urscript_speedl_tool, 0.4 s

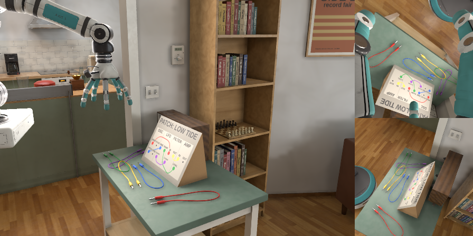R -273 242 1120, 0 100 0, -21 0 98, 158, tips 0 -90 147, 85 -28 147, 53 73 147, -53 73 147, -85 -28 147. Base. Camera 735, 0 27 96, 100 1 0

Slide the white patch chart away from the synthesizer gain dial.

speedl(in_tool([0.007, 0.000, -0.003, 0.00, 0.00, 0.00]), a=5)
rq_move(0)
set_thumb([0.000, 0.000, 0.000])
set_index([0.000, 0.000, 0.000])
set_middle([0.000, 0.000, 0.000])
set_ring([0.000, 0.000, 0.000])
set_little([0.000, 0.000, 0.000])
set_base([0.061, 0.000, 0.078])
